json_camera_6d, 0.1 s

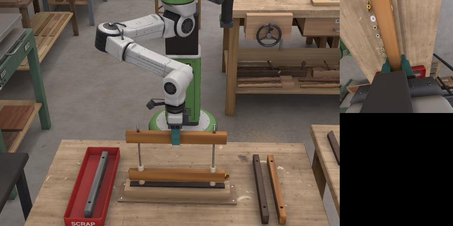R 22 92 1676, 2 85 53, -5 53 -85, 28. Base. Camera 1967, -2 -85 -53
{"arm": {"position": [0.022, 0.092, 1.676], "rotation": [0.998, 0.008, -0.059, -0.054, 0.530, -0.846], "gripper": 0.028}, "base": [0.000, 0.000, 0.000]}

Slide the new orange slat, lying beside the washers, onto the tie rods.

{"arm": {"position": [0.024, 0.134, 1.704], "rotation": [0.998, 0.007, -0.060, -0.055, 0.528, -0.847], "gripper": 0.000}, "base": [0.000, 0.000, 0.000]}
